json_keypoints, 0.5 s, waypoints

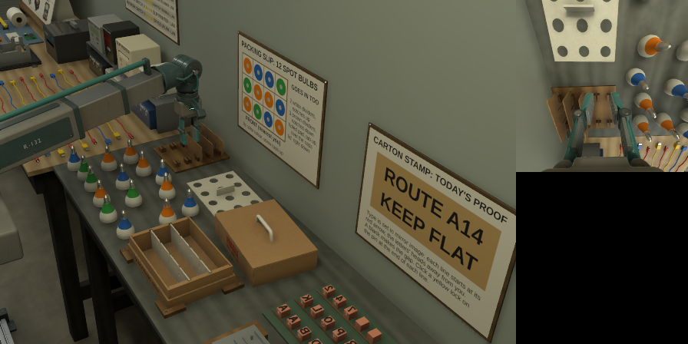R 723 135 954, 0 -1 -100, -100 0 0, 28. Base. Camera -1 -1416 1868, 46 72 -52, 85 -52 2
{"arm": {"points": [723.5, 135.5, 1074.5, 747.3, 134.6, 954.4, 699.3, 134.5, 954.5]}, "base": [0.0, 0.0, 0.000]}

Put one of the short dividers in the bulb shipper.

{"arm": {"points": [782.3, 253.4, 1053.8, 806.2, 253.3, 933.8, 758.2, 253.1, 933.8]}, "base": [0.0, -0.2, 0.000]}
